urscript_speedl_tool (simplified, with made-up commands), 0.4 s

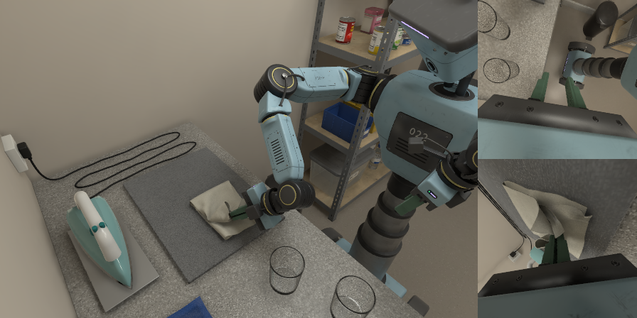R -9 660 539, -69 68 27, 45 68 -58, 3. L 362 489 427, -22 94 27, 77 0 64, 33. Camera 706, 0 64 76, 100 0 0

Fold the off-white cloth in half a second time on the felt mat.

right: speedl(in_tool([-0.007, 0.014, -0.018, 0.01, -0.01, 0.01]), a=5)
right: rq_move(225)
left: speedl(in_tool([0.000, 0.000, 0.000, 0.00, 0.00, 0.00]), a=5)
left: rq_move(178)
